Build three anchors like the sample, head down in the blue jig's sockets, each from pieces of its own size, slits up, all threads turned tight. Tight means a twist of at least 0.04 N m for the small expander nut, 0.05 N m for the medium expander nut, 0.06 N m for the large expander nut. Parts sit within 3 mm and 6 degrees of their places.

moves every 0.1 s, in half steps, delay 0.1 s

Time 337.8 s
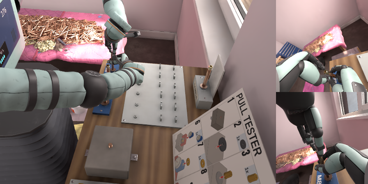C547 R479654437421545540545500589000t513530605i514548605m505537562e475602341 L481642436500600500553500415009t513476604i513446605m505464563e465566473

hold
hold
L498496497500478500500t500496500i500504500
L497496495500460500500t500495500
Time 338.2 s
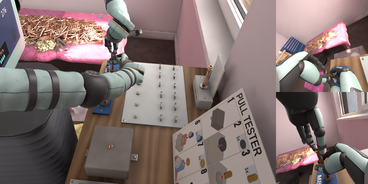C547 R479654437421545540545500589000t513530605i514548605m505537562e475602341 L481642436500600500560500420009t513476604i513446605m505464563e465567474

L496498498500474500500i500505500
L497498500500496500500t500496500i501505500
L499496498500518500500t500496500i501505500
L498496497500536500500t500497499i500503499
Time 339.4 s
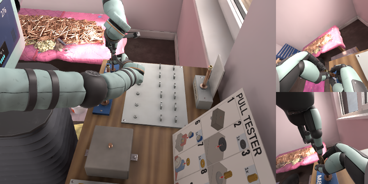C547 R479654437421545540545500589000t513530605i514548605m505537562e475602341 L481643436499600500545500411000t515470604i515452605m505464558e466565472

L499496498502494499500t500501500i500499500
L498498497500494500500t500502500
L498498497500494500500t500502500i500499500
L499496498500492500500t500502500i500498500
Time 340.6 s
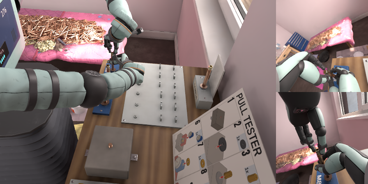C547 R479654437421545540545500589000t513530605i514548605m505537562e475602341 L481643436499600500566500425009t513476605i513445606m505464562e465567474

Rt500491500i499509500 L499490498t500507500i500493500
R499496496t500486500i499514500 L497484500t500513500i500487500
R501496494t500483500i500517500 L500470500500496500500t500516500i500484500
R502494496t500482500i500518500 L507458503500490500500t500515500i500486500
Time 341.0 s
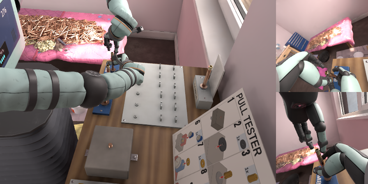C547 R479654437420545540545500589018t513518605i513561605m505537562e475602341 L481639437499600500567500426026t513487605i513433606m505464562e464565474

R505494494t500485500i500515500 L515452507500482500500
R510494490i500509500 L520452510500474500500
R519492486 L523456515502470499500
R528488480 L526458516502468499500
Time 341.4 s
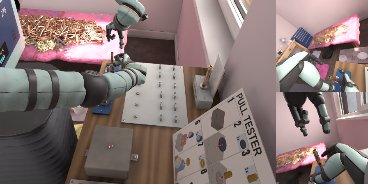C547 R482654435420545540545500589040t513503605i513575606m505537562e475601341 L485630439500600500579500439040t513497605i513425606m505464562e462560476

R535486470 L525458514500468500500
R537482459 L521462512500472500500
R537476442 L516472508500478500500
R538470429 L511480505502486499500
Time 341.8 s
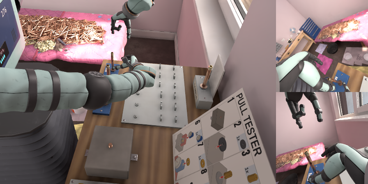C547 R491651427421546540545500589041t513503605i513576606m505537562e480598334 L491622442500600499590500457041t513497605i513425606m505464562e461557477

R533466419 L504488502502494499500
R529466413 L499494498500498500500
R526468413
R523470419 L497498500
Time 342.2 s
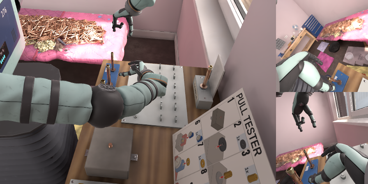C547 R498644409421546541546500589041t513503605i513576606m505537562e487591316 L491621443500600499592500460041t513497605i513425606m505464562e461556477

R516476440 L497498500
R508482460
R503490480
hold
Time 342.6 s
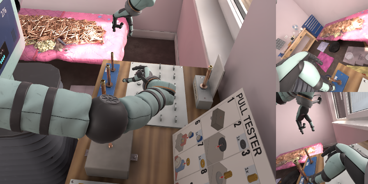C547 R501641399421546541545500589041t513503605i513576606m505537562e489588308 L491621443500600499592500460041t513497605i513425606m505464562e461556477

hold
hold
hold
hold
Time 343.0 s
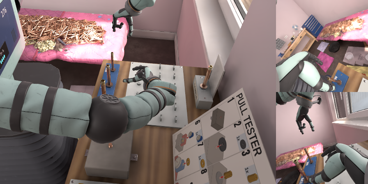C547 R501641400421545540545500589041t513503605i513576606m505537562e489588309 L491621443500600499592500460041t513497605i513425606m505464562e461556477

hold
hold
hold
hold
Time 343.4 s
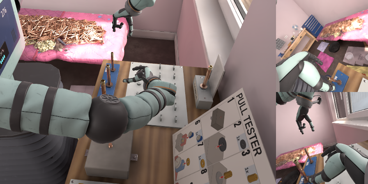C547 R501641400421545540545500589041t513503605i513576606m505537562e489588309 L491621443500600499592500460041t513497605i513425606m505464562e461556477

hold
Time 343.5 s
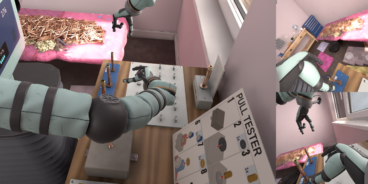C547 R501641400421545540545500589041t513503605i513576606m505537562e489588309 L491621443500600499592500460041t513497605i513425606m505464562e461556477

R498496497
done
